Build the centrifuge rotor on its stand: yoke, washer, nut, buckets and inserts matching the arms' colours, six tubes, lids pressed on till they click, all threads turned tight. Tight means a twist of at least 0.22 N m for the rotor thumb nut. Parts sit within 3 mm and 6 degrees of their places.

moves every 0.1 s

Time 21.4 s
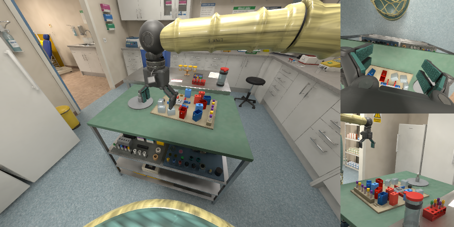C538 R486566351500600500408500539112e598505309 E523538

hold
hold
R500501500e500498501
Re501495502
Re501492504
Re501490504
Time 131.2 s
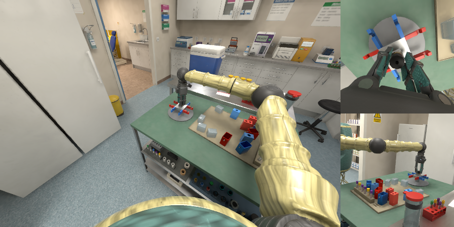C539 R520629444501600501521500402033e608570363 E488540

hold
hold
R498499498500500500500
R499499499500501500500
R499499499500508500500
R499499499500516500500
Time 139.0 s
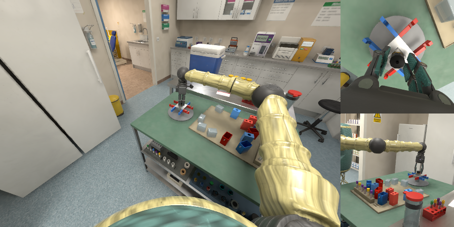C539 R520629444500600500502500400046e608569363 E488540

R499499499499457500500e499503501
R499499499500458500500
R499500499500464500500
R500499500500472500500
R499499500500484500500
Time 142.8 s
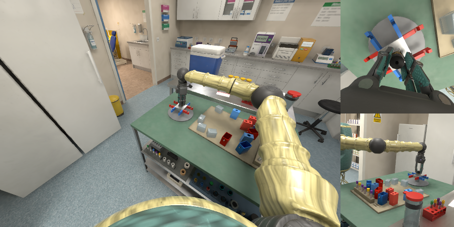C539 R520630444500600500515500401032e608571363 E488540

R498499500500516500500
R498499500500518500500
R498499500500514501500
R499499500500507500500
hold
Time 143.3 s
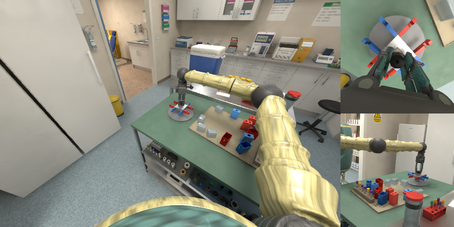C539 R519630444500600499492499400031e607570363 E488540

R500499499501501500504
hold
hold
hold
hold
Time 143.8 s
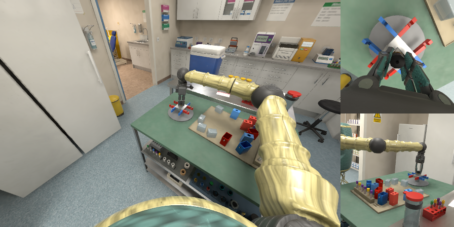C539 R520630444500600500491500400031e608570363 E488540

R500499499500500500515
hold
hold
R499499500
R499500500500494500500
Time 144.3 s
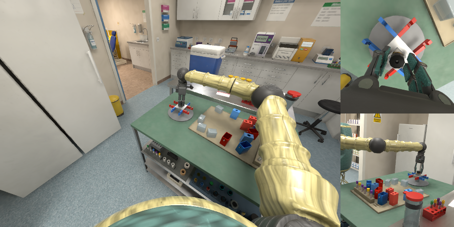C539 R520630444500600500492500400046e608570363 E488540

R499500500500483500500e500504500
R500500500500472500500
R500499500500462500500
R499498499500461500500
R499499499500467500500
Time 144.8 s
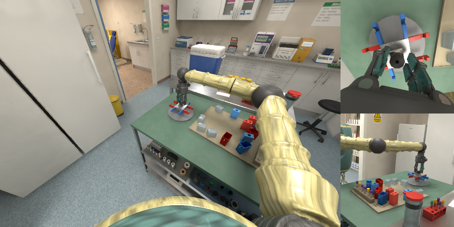C539 R519629444500600500548500412046e608570363 E488540

R499500499500477500500e499504501
hold
R500500500500498500500
hold
hold
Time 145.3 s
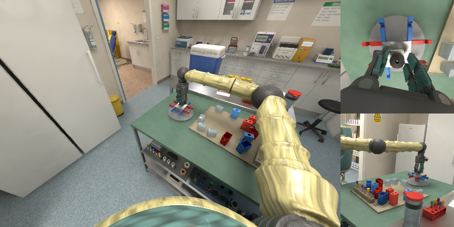C539 R520628444500600500561500420046e608570363 E488540

hold
R500500500500500500476
hold
hold
hold
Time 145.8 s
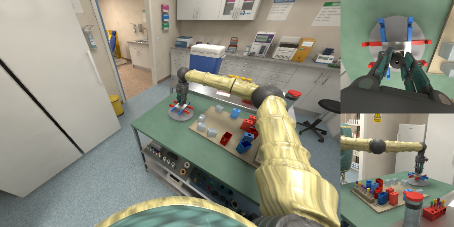C539 R520629444500600500561500420031e608571363 E488540

R500499499500502500500
R500499499500510500500
R500499500500520499500
R500499500500527499500
R500499500500527500500
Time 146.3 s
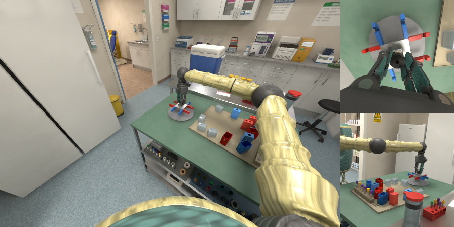C539 R520629444500600500538500408031e608570363 E488540

R500499500500518500500
R500499500500509500500
hold
hold
R500499499500502499500
R499499499500501499515
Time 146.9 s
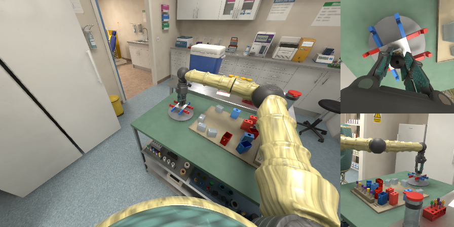C539 R520629444500600500530500405031e608570363 E488540

hold
hold
R500499499500500500500
R500499500
R499493500
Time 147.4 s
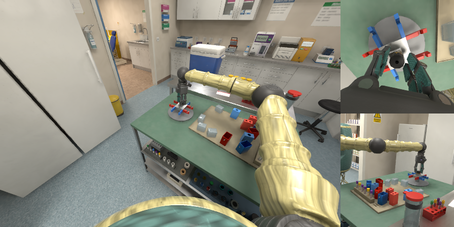C539 R520628444500600500530500405046e608569363 E488540

R499486499
R499483499
R500484499
R502490497e504500498
R505496493500499500500
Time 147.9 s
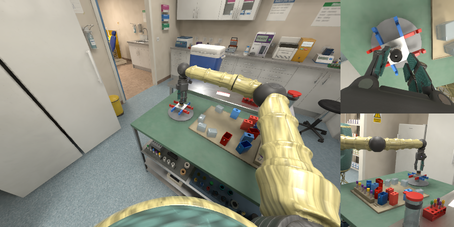C539 R520622443500600500530500405046e609567363 E488540

R509500488500498500500
R513500485500497500503
R516499480500497500503
R520499476500496500500
R524499472499495500500
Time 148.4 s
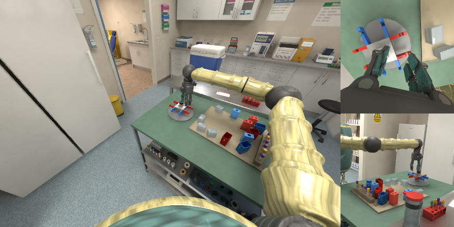C539 R529622433500600501536500407049e619568357 E488540

R527499468499495500503
R530499463499494500500e536504474
R533499459500493500500e541505468
R535499457499493500500e540504466
R536499456499493500500e538503464
